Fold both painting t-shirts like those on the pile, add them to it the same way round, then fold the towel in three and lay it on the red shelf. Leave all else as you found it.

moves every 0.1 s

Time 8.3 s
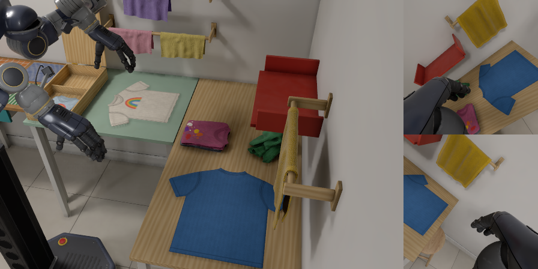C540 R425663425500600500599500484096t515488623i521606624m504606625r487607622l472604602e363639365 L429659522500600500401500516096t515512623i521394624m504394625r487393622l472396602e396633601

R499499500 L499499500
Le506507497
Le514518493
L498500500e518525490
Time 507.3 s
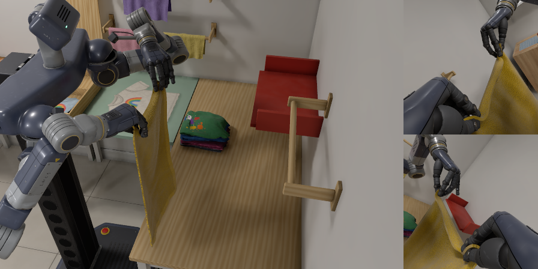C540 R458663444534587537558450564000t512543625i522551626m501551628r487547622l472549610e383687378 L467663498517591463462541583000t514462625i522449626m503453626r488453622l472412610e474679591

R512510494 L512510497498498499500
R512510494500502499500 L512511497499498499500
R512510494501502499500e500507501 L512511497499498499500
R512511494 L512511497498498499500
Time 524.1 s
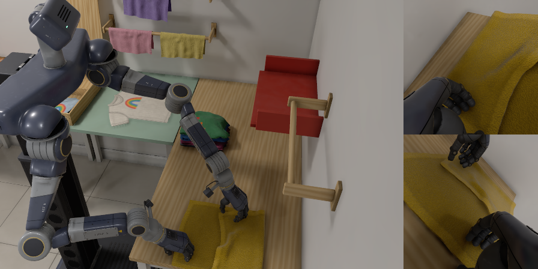C540 R481792433501600500600499510040t515519624i521574625m504574626r487575622l473577609e379743411 L528787470481598510415479548041t515481624i521425625m504426625r487425622l473423609e479704542

R499500501m500501499
R499501501
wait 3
R500500501t500504500i500495500m500496500r500495500l500495500
R501500501
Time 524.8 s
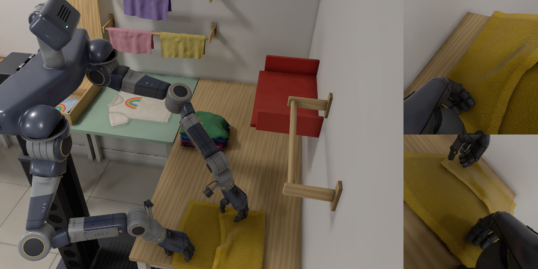C540 R481792433501600500600499510039t515520624i521573625m504574625r487574622l473576609e379743411 L528787470481598510415479548041t515481624i521425625m504426625r487425622l473423609e479704542

R502500501i500495500m500496501r500495500l500495500
R503500501t500503501i500495500m500496501r500495500l500495500
R503500501t500503500i500495500m500496500r500495500l500495500
R502501501t500504500i500495500m500495500r500495500l500495500
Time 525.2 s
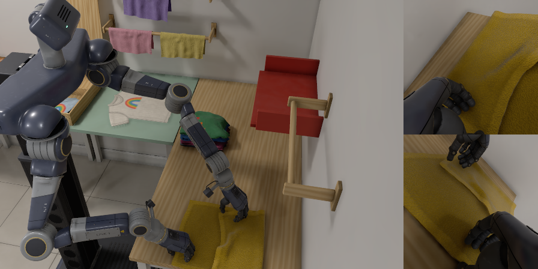C540 R483792433501600500600499510028t515524625i521567625m504567625r487567622l473569609e380743411 L528787470481598510415479548041t515481624i521425625m504426625r487425622l473423609e479704542

R502502501t500505500i500495500m500495500r500495500l500495500
R502502501i500495500r500495500l500495500
R502502501t500504500i500495500m500496500r500495500l500495500
R502502501t499505500i500495500m500496501r500495500l500495500 L499499501
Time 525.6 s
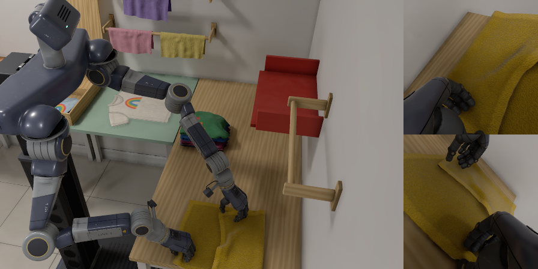C540 R484792434502600500599498510017t516529625i521561625m504561625r487561622l473563609e382744411 L528787470482598510415479548041t515481624i521425625m504426625r487425622l473423609e479704542

R502502501t499505500i500495500m500496501r500495500l500495500
R502503501t500505500i500495500m500496501r500495500l500495500
R502503501t500506500i500495500m500495500r500495500l500495500
R501502501t500507499i500495500m500496500r500495500l500495500
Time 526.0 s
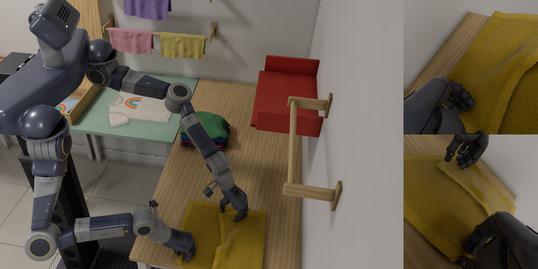C540 R486792434502600500599498510007t515533625i521554625m504555625r487555622l473556609e383744411 L528787470482598510415479548041t515481624i521425625m504426625r487425622l473423609e479704542

R501502500t500508499i500495500m500495500r500495500l500495500
Rt500508499i500495499m500495500r500494500l500495500
Rt500503499i500495499m500495500l500496500
Rt500505499i500498500m500497500
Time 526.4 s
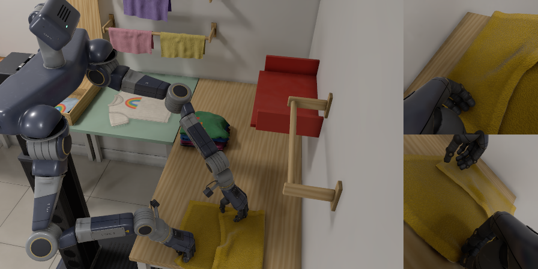C540 R486792434502600500599498510001t515535626i521551626m504551626r487548622l472550609e384744411 L528787470482598510415479548041t515481624i521425625m504426625r487425622l473423609e479704542

Rt501518494i499492497m500496498
Rt503530488i498486494m501494496
Rt505539481i498481491m501491494 L499499501
Rm501491495
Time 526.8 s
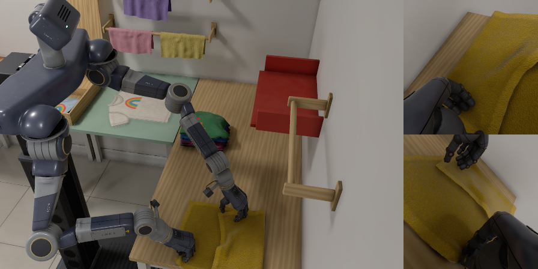C540 R486792434501600500599499510000t514536625i520549625m504550625r487547622l473549609e384744411 L528787470481598510415479548041t515481624i521425625m504426625r487425622l473423609e479704542

hold
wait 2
L499503501
L499506501
L499506500
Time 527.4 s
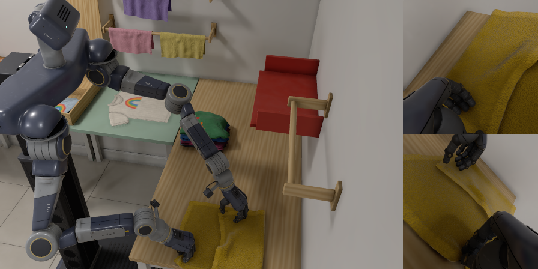C540 R486792434501600500599499510000t515537625i520549625m505550625r487547622l473549609e384744411 L528788471481598510415479548041t515481624i521425625m504426625r487425622l473423609e478705542

L500504501
L502502503
L504500506
L505500507
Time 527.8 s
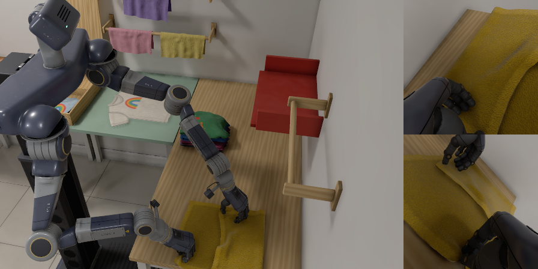C540 R486792434501600500599499510000t515537625i520549625m505550625r487547622l473549609e384744411 L529789471482598510415479548040t515481624i521426625m504426625r487425622l473423609e478705542

L505500507
L505500507i501500500
L505500508
L505500507
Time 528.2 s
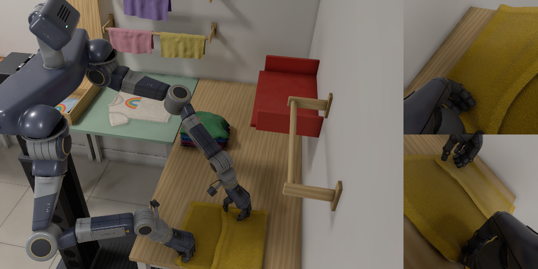C540 R486792434501600500599499510000t515537625i520549625m505550625r487547622l473549609e384744411 L532790474482598510415479548040t515481624i522426625m504426625r487425622l473423609e478706543

L505499507
L505499507
L505500507i499500501
hold
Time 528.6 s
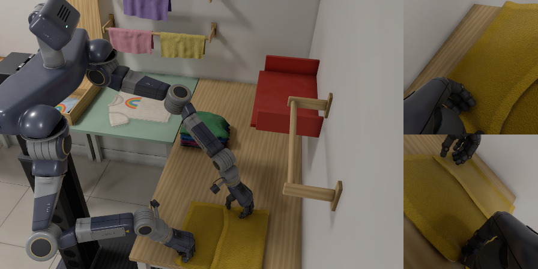C540 R486792434501600500599499510000t515537625i520549625m505550625r487547622l473549609e384744411 L535790477481598510415479548040t515481624i522426625m504426625r487425622l473423609e478706544

hold
hold
L497492501m500499501
L495485502e505489509
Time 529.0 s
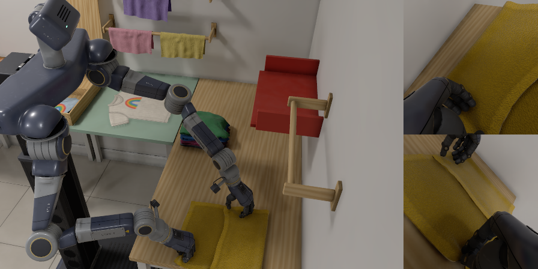C540 R486792434501600500599499510000t515537625i520549625m505550625r487547622l473549609e384744411 L534788477482598510415479548040t515481624i521426626m504426625r487425622l473423609e478706545

L492485502499500499500
L487489502498499498500i500500499m500501499
L481492503498499497500
L475492504498500496500
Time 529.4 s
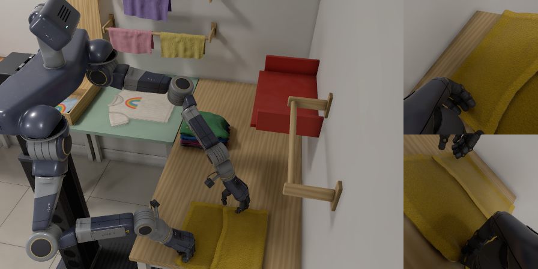C540 R486792434501600500599499510000t515537625i520549625m505550625r487547622l473549609e384744411 L529783478485598508414483547040t515481624i521426625m504426625r487425622l473423609e481701553

L468493504498500495500e502490522
L464495505497499495500e501492521
L463497505497499496500e499499519
L463501505498498496500e498503515
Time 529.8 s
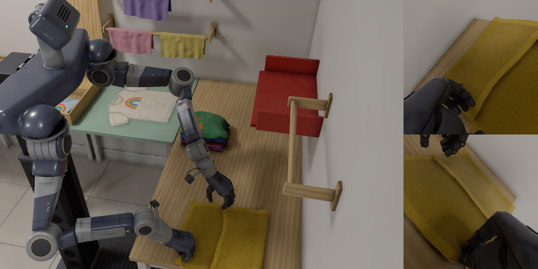C540 R486792434501600500599499510000t515537625i520549625m505550625r487547622l473549609e384744411 L515781480492600504412491547040t515481624i521426625m504426625r487425622l473423609e481698563

L463504505498498496500e497506511
L464505505498498497500
L469506504498499497500
L475508504499499497500
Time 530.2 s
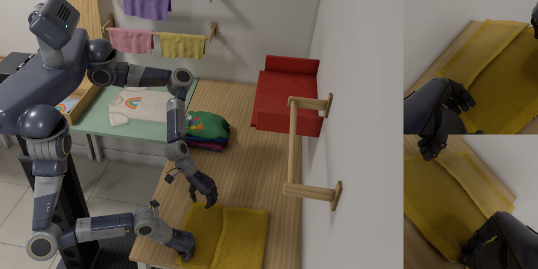C540 R486792434501600500599499510000t515537625i520549625m505550625r487547622l473549609e384744411 L500783482498600500411498545040t515481624i521426625m504426625r487425622l473423609e479703568

L481510503499499498500
L487511502e497509499
L492514502500500499500e498507497
L494516501
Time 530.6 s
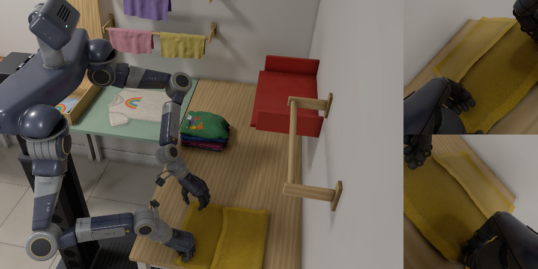C540 R486792434501600500599499510000t515537625i520549625m505550625r487547622l473549609e384744411 L494789483501600500410501544040t515481624i521426625m504426625r487425622l473423609e478707568

L496510500
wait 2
L500500501
hold
L500501501
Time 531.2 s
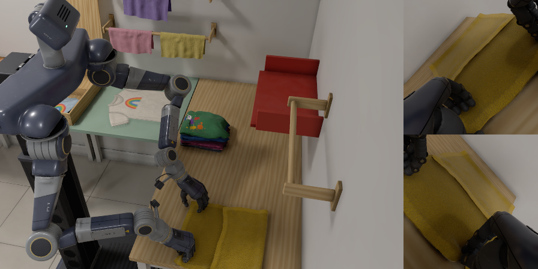C540 R486792434501600500599499510000t515537625i520549625m505550625r487547622l473549609e384744411 L493791483501600500410501544040t515481624i521426625m504426625r487425622l473423609e477709567

L499502500
L499503500
L499503500
hold
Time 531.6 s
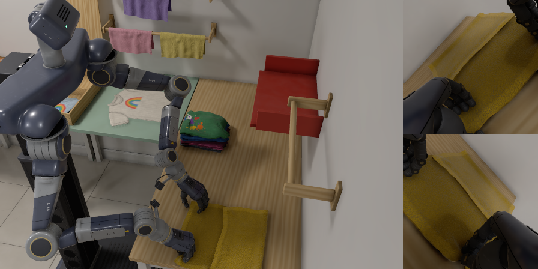C540 R486792434501600500599499510000t515537625i520549625m505550625r487547622l473549609e384744411 L493792483501600500410501544040t515481624i521426625m504426625r487425622l473423609e477710567

L499502501m500499501
Li500499501
hold
hold
Lm500498501
L499503500i501498500
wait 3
Lt500496500i500503500m500503500r500504500l500504500
L500502500t500495500i500504500m500504500r500505500l500505500
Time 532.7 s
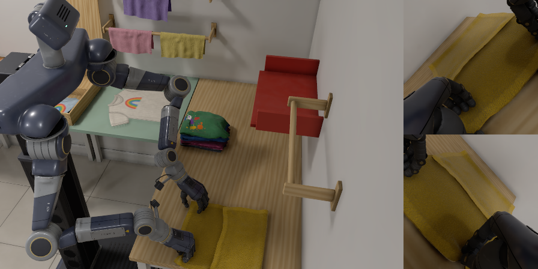C540 R486792434501600500599499510000t515537625i520549625m505550625r487547622l473549609e384744411 L493792483502600499410502544039t515480624i521427625m504427625r487426622l473424609e476710567

L501502499i500504500m500505500r500505500l500505500
L501502499t500496500i500505500m500504500r500505500l500505500
L501502499t500497500i500504500m500504500r500505500l500505500
L501502499t500496500i500504500m500504500r500505500l500505500
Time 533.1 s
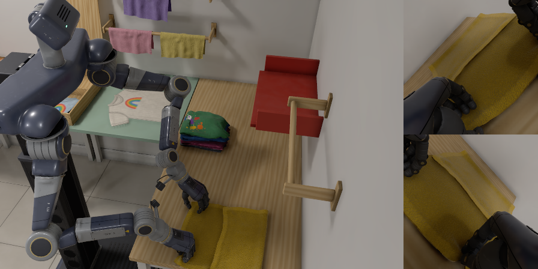C540 R486792434501600500600499510000t515537625i520549625m505550625r487547622l473549609e384744411 L495792482502600499410502544028t515475624i521432625m504432625r487433622l473431609e477710567

L501502499t500496500i500504500m500504500r500505500l500505500
L502502499t500496500i500504500m500504500r500505500l500505500
L502502499t500496500i500504500m500504500r500505500l500505500
L501502500t500496500i500504500m500503501r500505500l500505500
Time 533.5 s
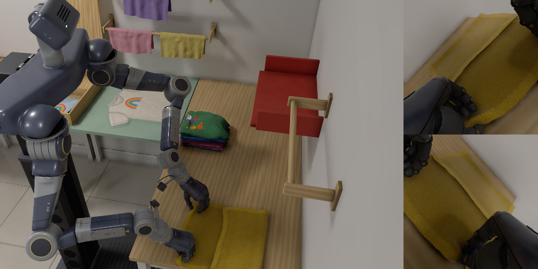C540 R486792434501600500599499510000t515537625i520549625m505550625r487547622l473549609e384744411 L496792482502600499410502544018t515471624i521437625m504438624r487439622l472437609e477710566

L501502500t500496500i500503500m500503501r500505500l500505500
L502502499t500496500i500504500m500504500r500505500l500505500
L502502499t500496500i500504500m500504500r500505500l500505500
L502502499t500495500i500503501m500504501r500505500l500505500
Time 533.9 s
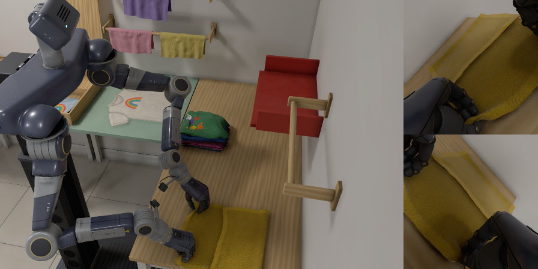C540 R486792434501600500599499510000t515537625i520549625m505550625r487547622l473549609e384744411 L497792481501600499410502544009t516466624i521443625m504443624r487446622l472443609e477710566

L502502499t499495500i500503501m500503501r500506500l500505500
Lt499495500i500503501m500504501r500506500l500505500
Lt499493499i500504500m500504500l501505500
Lt499497499i500505500m500505500
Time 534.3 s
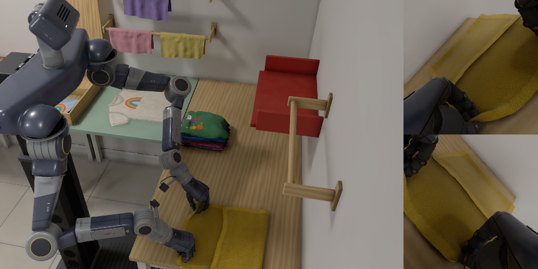C540 R486792434501600500599499510000t515537625i520549625m505550625r487547622l473549609e384744411 L498792481501600499410502544004t516466626i521447626m504447626r487452622l472450609e477710565

L499503501i501506499m500506500
Lt500493498i500503499m500501499
Lt501479494i499507497m500503498
Lt502466487i498513494m501506496
